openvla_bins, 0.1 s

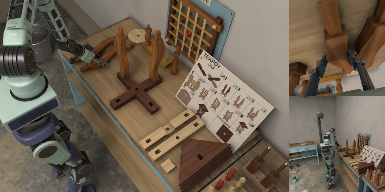R -248 -205 1643, 48 17 86, -61 -64 47, 64. Base. Camera 1247, 1 -59 -81

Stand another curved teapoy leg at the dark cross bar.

128 128 128 128 128 128 44 128 128 128
